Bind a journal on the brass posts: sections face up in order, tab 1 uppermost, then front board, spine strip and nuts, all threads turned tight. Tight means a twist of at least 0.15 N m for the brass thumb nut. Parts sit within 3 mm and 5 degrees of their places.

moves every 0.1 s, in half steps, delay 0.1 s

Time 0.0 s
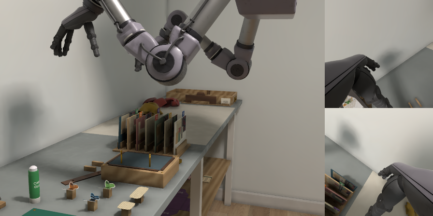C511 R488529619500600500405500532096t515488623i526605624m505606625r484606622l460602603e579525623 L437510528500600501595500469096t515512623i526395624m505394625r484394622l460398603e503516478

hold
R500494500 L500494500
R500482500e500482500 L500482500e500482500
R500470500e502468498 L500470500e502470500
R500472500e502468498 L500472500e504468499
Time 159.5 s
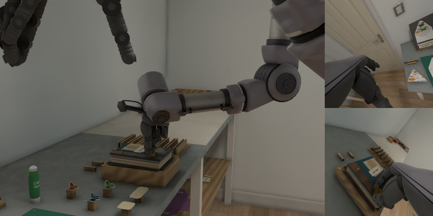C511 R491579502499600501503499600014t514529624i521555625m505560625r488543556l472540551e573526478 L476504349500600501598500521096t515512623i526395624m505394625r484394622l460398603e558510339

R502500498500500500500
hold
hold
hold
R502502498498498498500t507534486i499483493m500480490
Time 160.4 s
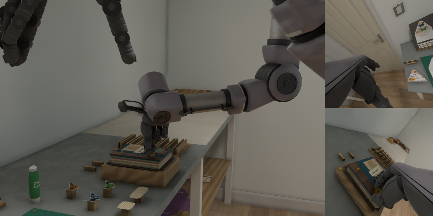C511 R491579502499600501501499600017t515527624i521557626m505561626r488543556l472540551e573525478 L476504349500600501598500521096t515512623i526395624m505394625r484394622l460398603e558510339

R502500498498494500500i500499500m500500499
R502502500t500498499i500501500m500501499
R500500500t500496500i501506500m500505499r500499502l500499502
R500492500t500494500i501513499m500509499r500499505l500499504
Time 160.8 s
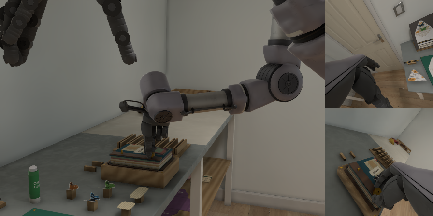C511 R491579502499600500498500600020t515526624i522559626m505563626r488543556l472540551e574525479 L476505349500600501598500521096t515512623i526395624m505394625r484394622l460398603e558510339

R499484504t500493501i502518499m500510500r500499505l500499504
R499476516500490500500t500492500i501514500m500510500r500499505l500499505
R501474531500474498500t500495500i501507500m500506500r500499505l500499504
R501480549500450500500t500498500i500501500m500503500r500499505l500499504
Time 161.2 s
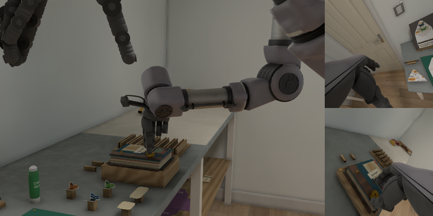C511 R491576503499600500495500600040t515519625i523575625m505573625r488541561l473539555e575525480 L476504349500600501598500521096t515512623i526395624m505394625r484394622l460398603e558510339

R501490565500430500500i500499500
R501494573500422500500
R500496577500418500500
R500498577500416500500
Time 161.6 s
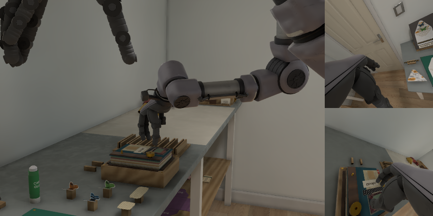C511 R491573517500600500445500584044t515517625i523576625m505576625r489540566l473538559e585522500 L476504349500600501598500521096t515512623i526395624m505394625r484394622l460398603e558510339

R500502579500416502500
R501508586500416502500
R502516590498418500500
R501524586498424500500
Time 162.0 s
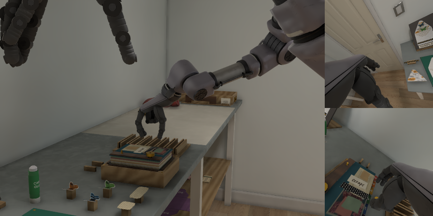C511 R492575535500600501407500536044t515517625i523576625m505576625r489540566l473538559e592504534 L476505349500600501598500521096t515512623i526395624m505394625r484394622l460398603e558510339

R499528575498434502500
R500538555500452502500
R500546535500470502500
R500544512500484500500
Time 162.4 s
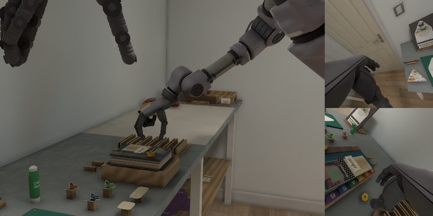C511 R492582549500600500400500494044t515517625i523576625m505576625r489540566l473538559e586490549 L476505349500600501598500521096t515512623i526395624m505394625r484394622l460398603e558510339

R500532502
R500518500
hold
hold
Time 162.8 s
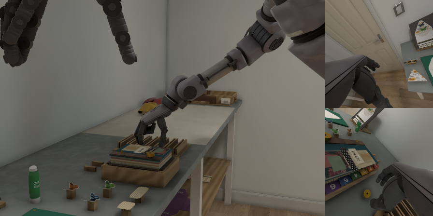C511 R492588550500600500401500489044t515517625i523576625m505576625r489540566l473538559e583495545 L476505349500600501598500521096t515512623i526395624m505394625r484394622l460398603e558510339

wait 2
R501518496t500504500i500497500m500497500
R502536490t500506500i500496500m500495500
R503544484i500496500
R502540488t500505500i500496500m500495500
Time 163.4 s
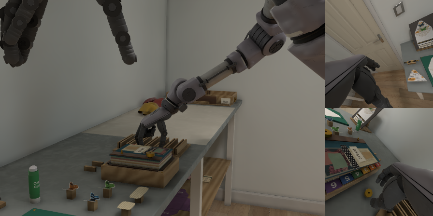C511 R492591549500600500401500489039t515520625i523574625m505574625r489540566l473538559e583498542 L476505349500600501598500521096t515512623i526395624m505394625r484394622l460398603e558510339

R501532494t500505500i500496500m500495500
R499520496i500496500m500495500
R500510498t500505500i500496500m500495500
R500504498t500505500i500496500m500495500
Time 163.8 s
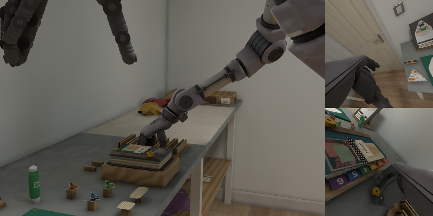C511 R492598547500600500401500489028t515525625i522569625m505568625r489540566l473538559e581503537 L476505349500600501598500521096t515512623i526395624m505394625r484394622l460398603e558510339

Rt500505500i500496500m500495500
Rt500505500i500496500m500495500
Rt500500499i500496500m500500499
Ri500496500m500501499
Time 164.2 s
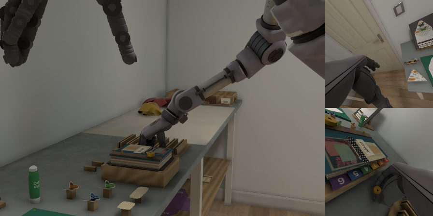C511 R492599547500600500401500489020t515529625i522564625m505563626r489540566l473538559e581504536 L476505349500600501598500521096t515512623i526395624m505394625r484394622l460398603e558510339

Rt500500499i500495500
Rt501509498i500499499m500496499
Rt502515497i500497499m500493499r500500497l500500497
Rt501512498i500499499m500495499
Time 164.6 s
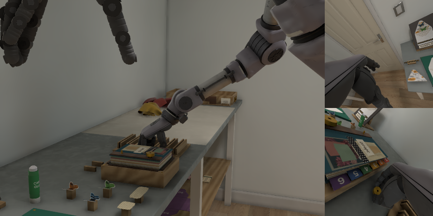C511 R492599547500600500401500489019t514528624i522562626m505564625r489540566l473538559e581504536 L476505349500600501598500521096t515512623i526395624m505394625r484394622l460398603e558510339

Ri500496499m500494499r500500497
Rt501511497i500494498m500493497r500500497l500500498
R500492502t501512496l500500498
R499482504t501513496m500493497r500500497l500500498
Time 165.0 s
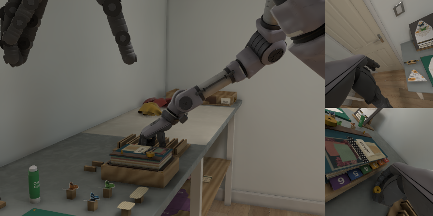C511 R492599547500600500401500489017t515531624i522563625m505563626r489540562l473538556e581504536 L476505349500600501598500521096t515512623i526395624m505394625r484394622l460398603e558510339

R499460508r500501497l500501498
R499440508500498500500m500493497l500501498
R497420504500494500500t501514496r500501497l500501498
R492414490500488500500m500492497l500501498
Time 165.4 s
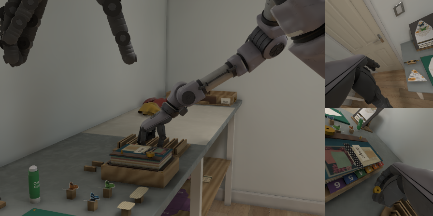C511 R492591548500600500401500489017t515531624i522562625m505563625r488541559l473539553e583498542 L476505349500600501598500521096t515512623i526395624m505394625r484394622l460398603e558510339

R480426464500472500500t501515496i500494498r500501498
R468444439498454500500t501517495i499493498m500491496l500501499
R457462423498438500500r500501499l500501499
R452474414500426500500
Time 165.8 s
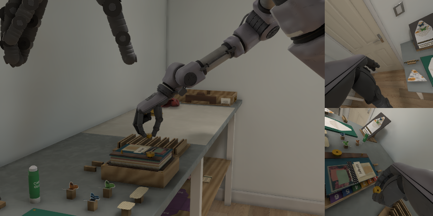C511 R488576541500600500405500470016t515531624i522562625m505563625r488542556l472540551e580484553 L476505349500600501598500521096t515512623i526395624m505394625r484394622l460398603e558510339

R456484417500420500500
R462490428498418500500
R469496444498418500500
R475500455498416500500
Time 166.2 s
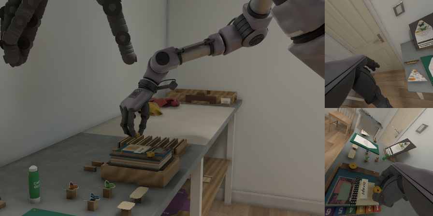C511 R479572525500600501435500424016t515531624i522562625m505563625r488543556l472540551e568492548 L476505349500600500598500521096t515512623i526395624m505394625r484394622l460398603e558510339

R479504460498416500500
R478504462498418500500
R479504460500416498500
R479504460500418498500
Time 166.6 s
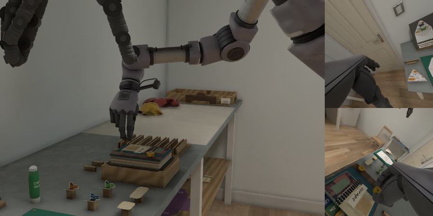C511 R475572517499600500491500400016t515531624i522562625m505563625r488543556l472540551e551503534 L476505349500600500598500521096t515512623i526395624m505394625r484394622l460398603e558510339

R479504460500420498500
R482504464500426498500
R487502471500444498500
R492502478500462498500
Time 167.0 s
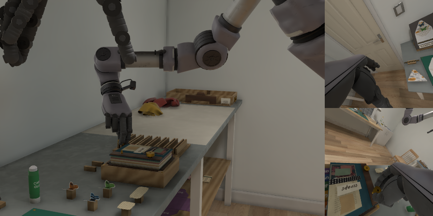C511 R471573510499600500546500411016t515531624i522562625m505563625r488543556l472540551e533507515 L476504349500600500598500521096t515512623i526395624m505394625r484394622l460398603e558510339

R496502489
R499500496500494500500
hold
hold
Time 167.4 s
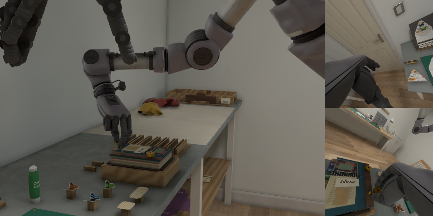C511 R470573507500600500561500420016t515531624i522562625m505563625r488543556l472540551e527506508 L476505349500600501598500521096t515512623i526395624m505394625r484394622l460398603e558510339

Rm500490496
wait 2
R502504502
R503506505498500502500
R507510507496500501500
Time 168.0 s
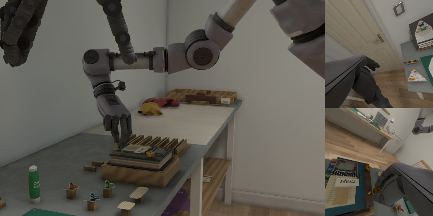C511 R469573507500600500561500421016t515531624i522562625m505563625r488543556l472540551e527507508 L476505349500600501598500521096t515512623i526395624m505394625r484394622l460398603e558510339

R506514509494500501500
R505514507496500501500
R503510505498500502500
R502510502
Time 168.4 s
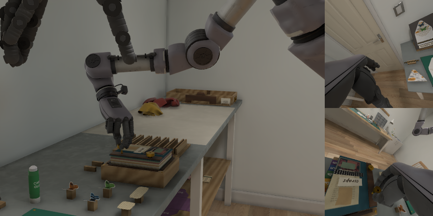C511 R471576508499600496561498421016t515531624i522562625m505563625r488543556l472540551e527506510 L476505349500600501598500521096t515512623i526395624m505394625r484394622l460398603e558510339

R500510500
R500508498
R500508500
R500508500
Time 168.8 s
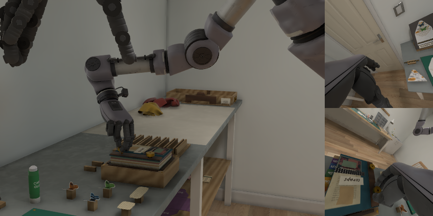C511 R471578508498600496561497421016t515531624i522562625m505563625r488543556l472540551e527506509 L476505349500600501598500521096t515512623i526395624m505394625r484394622l460398603e558510339

hold
R500502500
hold
Rt501516495m500489495
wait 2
R500502498504514499500
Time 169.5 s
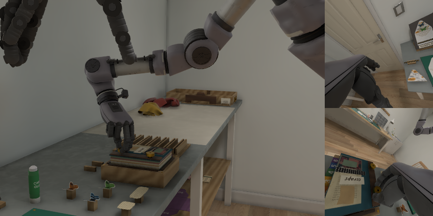C511 R471579509498600496561498421016t515531624i522562625m505563625r488543556l472540551e526506509 L476505349500600501598500521096t515512623i526395624m505394625r484394622l460398603e558510339

R498502498509532495500t501515496i500494499m500490496
R498502498509564497500
R498504500504594499500
R502504500500608500500t500514496i500495498
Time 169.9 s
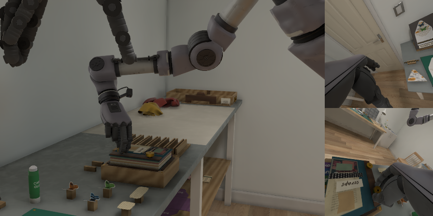C511 R471579508500600501540501408016t515531625i522562625m505562625r488543556l472540551e532508512 L476504349500600501598500521096t515512623i526395624m505394625r484394622l460398603e558510339

R500502500498612502500
R500504500500610502500
R500504500500610502500t501514496
R500502502500612502500
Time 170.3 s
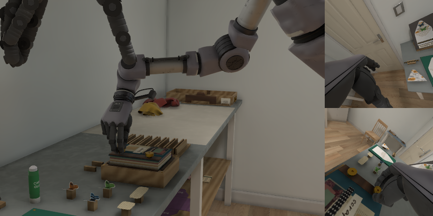C511 R471579508501600501463502407016t514531625i522562625m505562625r488543556l472540551e554510526 L476505349500600501598500521096t515512623i526395624m505394625r484394622l460398603e558510339

R500502502499610504500
R500504502499612504500
R500504502502610502500
R500502502502610502500
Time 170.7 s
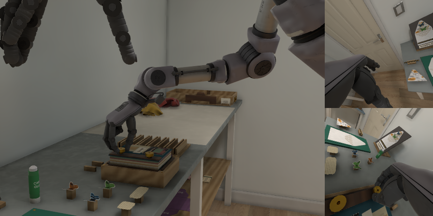C511 R470579508501600500411501454016t515531625i522562625m505562625r488543556l472540551e571515522 L476505349500600501598500521096t515512623i526395624m505394625r484394622l460398603e558510339

R500502502502610502500
R500504502502612500500
R500504502502610500500
R500502502502610500500
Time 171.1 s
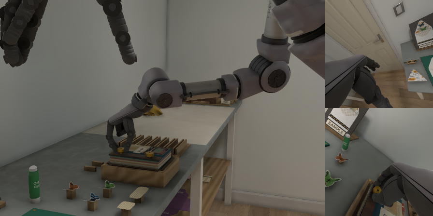C511 R470579508500600499409501542016t515531625i522562625m505562625r488543556l472540551e574523502 L476505349500600501598500521096t515512623i526395624m505394625r484394622l460398603e558510339

R502502502502610500500
R502502502502610500500
R502502500502610498500
R502502500502612498500
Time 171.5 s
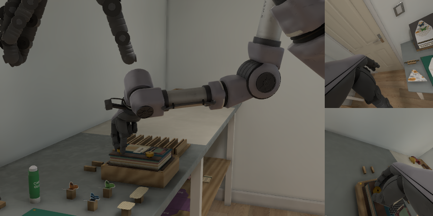C511 R470579508499600499467500594016t515530625i522562625m505562624r488543556l472540551e561524487 L476504349500600500598500521096t515512623i526395624m505394625r484394622l460398603e558510339

R502502500500606498500
R502502500500586498500
R502502500500564498500
R502502498500534498500
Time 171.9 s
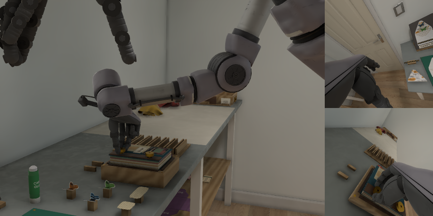C511 R470579508499600500541500591016t514530625i522562625m505562625r488543556l472540551e541519481 L476504349499600501598500521096t515512623i526395624m505394625r484394622l460398603e558510339

R502502498500512500500
R502502498500502500500
hold
R502502500t500511497i500497499m500493497
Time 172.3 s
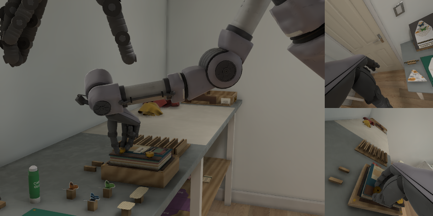C511 R470579508499600501555500584016t515530625i522562625m505562625r488543556l472540551e536517481 L476505349500600501598500521096t515512623i526395624m505394625r484394622l460398603e558510339

R504500501500496500500t500504499i500499500m500498499
R506498503500492500500t500499500i500501500m500501500
R504498503500480500500
R502500502500462500500i500501500m500501500
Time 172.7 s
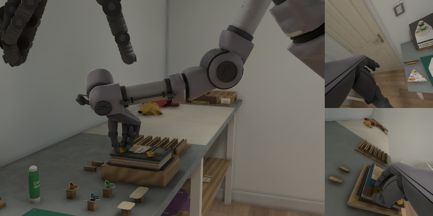C511 R470579508500600500552500585019t515529625i522562625m505563625r488543556l472540551e538518482 L476504349500600501598500521096t515512623i526395624m505394625r484394622l460398603e558510339

R500500500500432500500t500500499i500502500m500501500
R500498500500406500500t499498499i500504500m500503500
R502496500500392500500t499497499m500504500
R500496502502388500500t499497500i500502500m500503500
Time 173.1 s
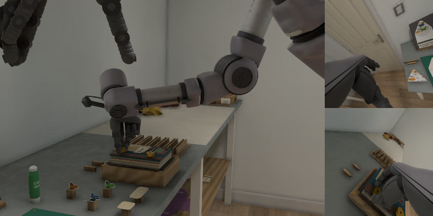C511 R470579509500600500510500600022t515527624i522564625m505564625r488543556l472540551e549522483 L476504349500600501598500521096t515512623i526395624m505394625r484394622l460398603e558510339

R496496501502390500500r500500501l500500501
R496498499500390502500
R498498500500388502500i500501500m500501500r500499504l500499503
R500498500500392502500t501501500r500499505l500499504
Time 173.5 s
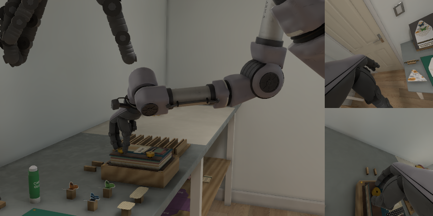C511 R470578509501600501442500582028t514524624i522566625m505567625r488543556l472540551e568524493 L476504349500600501598500521096t515512623i526395624m505394625r484394622l460398603e558510339

R498498498498390502500i500502501r500499505l500499504
R498496498498388500500r500499505l500499504
R498496498500390500500t500501500r500499505l500499504
R498496498498390502500r500499504l500499503
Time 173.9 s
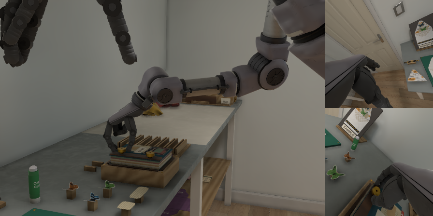C511 R470579508501600501401501516029t515524624i522568625m505568625r488542561l473539555e574520511 L476505349500600501598500521096t515512623i526395624m505394625r484394622l460398603e558510339

R498498498498392502500l500499502
R498496500498390500500
R498496498498392500500
R500494498496390499500
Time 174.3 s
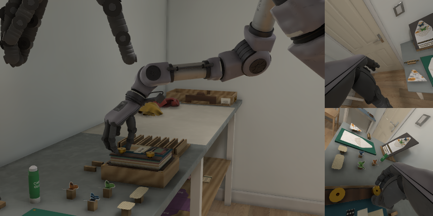C511 R470579508500600502420501440028t515525624i522568626m505568625r489540566l473538559e565511527 L476505349500600501598500521096t515512623i526395624m505394625r484394622l460398603e558510339

R500496498498390500500
R500498500498388500500
R500500500498390498500
R500500500500394498500
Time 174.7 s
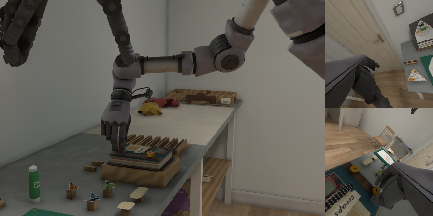C511 R471578508499600501488501401028t515525624i522568626m505568625r489540566l473538559e545509522 L476505349500600501598500521096t515512623i526395624m505394625r484394622l460398603e558510339

R498498498500416498500
R500498498500438498500
R500498498500468498500
hold
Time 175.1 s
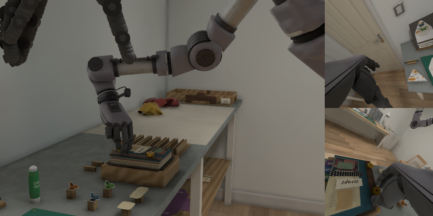C511 R471579508499600500556500417028t515525624i522568626m505568625r489540566l473538559e528507509 L476504349500600500598500521096t515512623i526395624m505394625r484394622l460398603e558510339

R500500500
hold
Rt500502500i500497500m500499501
Rt500505500i499494500m500496501
R500502500t500505500i499493500
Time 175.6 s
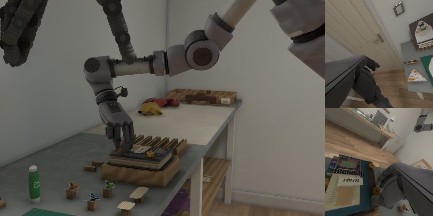C511 R471579508500600500560500420028t515525624i522568626m505568625r489540566l473538559e527507507 L476505349500600501598500521096t515512623i526395624m505394625r484394622l460398603e558510339

R500502500500502500500t500502500i499493500m500494500
Rt500499500i499493500m500494500
R500500500500506500500i500498499m500494499
R500500500500510500500m500494500
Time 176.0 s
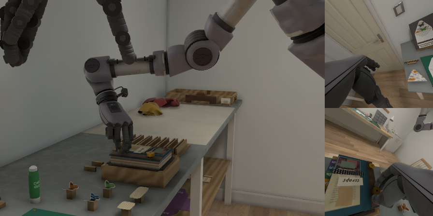C511 R471579508500600500559500419019t515527625i522561627m505561626r489540566l473538559e527507507 L476505349500600501598500521096t515512623i526395624m505394625r484394622l460398603e558510339

R498500502500522500500m500494500
R498500502500540500500t501505499i500495499m500499499
R500502502502570500500t501511497i499492498m500497497r500500498l500500499
R500502502502594500500t502516496i499490498m500495496r500500497l500500497
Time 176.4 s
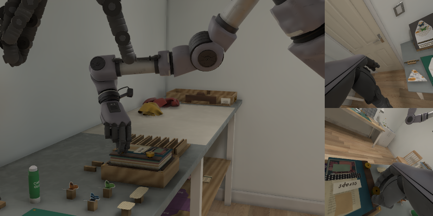C511 R471579507500600500545500410018t515526625i522561625m505558627r489540566l473538559e531508511 L476504349500600501598500521096t515512623i526395624m505394625r484394622l460398603e558510339

R500500502500604502500t502516496i499490497m500493497
R500500502498608502500r500500497
R500500502498608502500r500500497l500500498
R500502502500610502500i499490497l500500498
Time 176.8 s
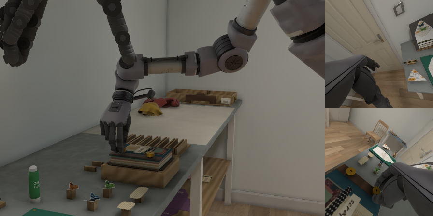C511 R470579508501600501464502407016t514528624i522561626m505558625r489540562l473538556e550510524 L476504349500600501598500521096t515512623i526395624m505394625r484394622l460398603e558510339

R500502500499610504500r500500497l500500498
R500500500499608504500l500501498
R500500500500608502500
R500502500502608502500t503515496r500501498l500501498
